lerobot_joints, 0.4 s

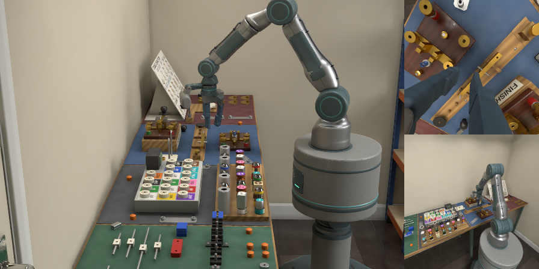R joints 24 25 110 0 45 51, 489 -207 853, 0 0 -100, 97 25 0, 25. Torso joints 63. Base. Camera 797 2186 1626, -11 -94 -32, -99 12 -1
{"j1.pos": 24.3, "j2.pos": 25.2, "j3.pos": 109.8, "j4.pos": 0.0, "j5.pos": 45.0, "j6.pos": 51.0, "grip.pos": 28, "t1.pos": 63.3, "forward.pos": 0.0, "left.pos": 0.0, "turn_left.pos": 0.0}

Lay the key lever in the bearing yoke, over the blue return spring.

{"j1.pos": 27.3, "j2.pos": 31.2, "j3.pos": 101.6, "j4.pos": -0.5, "j5.pos": 46.7, "j6.pos": 72.0, "grip.pos": 25, "t1.pos": 63.3, "forward.pos": -0.1, "left.pos": -0.1, "turn_left.pos": 0.0}
